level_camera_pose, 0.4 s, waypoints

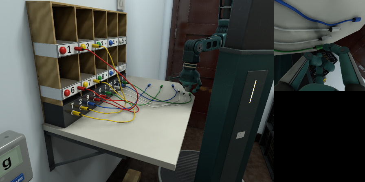R 293 327 903, 28 85 45, 45 -53 72, 30, tips 0 30 106, 17 10 152, -17 10 152. Base. Camera 353, 1 35 94, 100 -4 0
R573582476528585545545447572030t500500500i500500500m500500500 B500500500

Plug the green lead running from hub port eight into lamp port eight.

R573586475526586544543449574030
